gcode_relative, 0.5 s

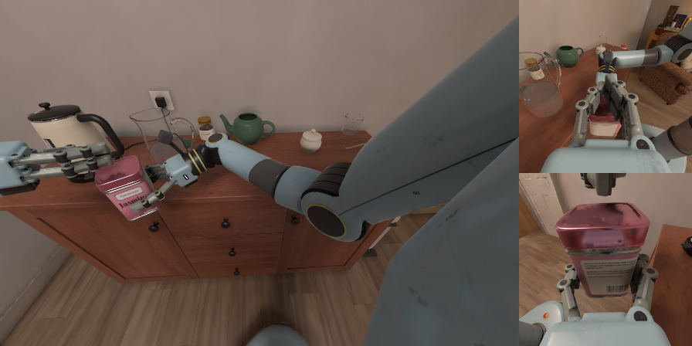R 524 -68 920, 26 94 -20, 96 -26 0, 72. L 532 -71 1033, -26 -95 -18, -96 26 5, 0. Camera 128 -63 1221, 50 -56 -66, -75 -67 0

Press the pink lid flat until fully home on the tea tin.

T1 G91 G1 X0.0 Y0.0 Z0.0 A0.0 B0.0 C0.0 S62.4
T2 G91 G1 X-0.9 Y-0.1 Z-12.5
